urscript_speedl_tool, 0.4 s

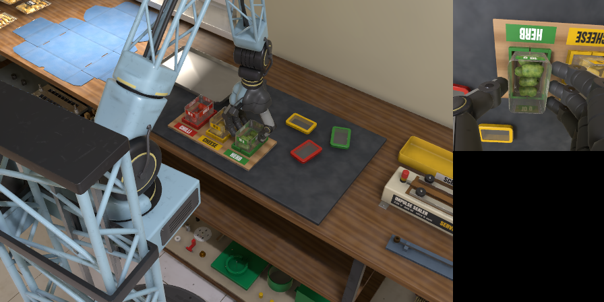R 69 1041 1142, 1 100 0, -79 0 61, 57, tips 0 -41 176, 30 39 178, 0 39 178, -30 39 178. Base. Camera 1119, 0 70 71, 100 0 0

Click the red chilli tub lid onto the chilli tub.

speedl(in_tool([0.000, 0.000, -0.014, 0.00, 0.00, 0.00]), a=5)
rq_move(145)
set_thumb([0.000, 0.000, 0.000])
set_index([0.000, 0.006, 0.000])
set_middle([0.000, 0.006, 0.000])
set_ring([0.000, 0.006, 0.000])
set_base([0.000, 0.000, 0.000])
